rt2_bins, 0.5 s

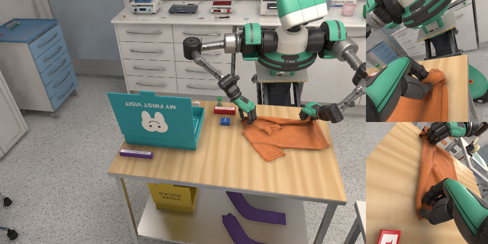R 428 -241 819, 1 0 -100, 38 92 1, 14, tips 15 32 124, 21 61 125, 4 62 126, -12 62 122, -28 64 110. L 447 56 838, -35 6 -94, 86 41 -29, 0, tips 15 -43 122, 21 -56 125, 4 -55 125, -13 -52 122, -28 -54 109. Base. Camera 1619 -419 1739, -78 -9 -62, -7 100 -6

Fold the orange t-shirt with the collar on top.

0 128 128 128 128 128 128 217 128 128 128 127 128 128 128 128 128 128 128 128 128 128 128 136 131 128 122 94 124 213 127 139 129 128 120 129 128 121 128 128 120 128 128 120 128 128 128 128
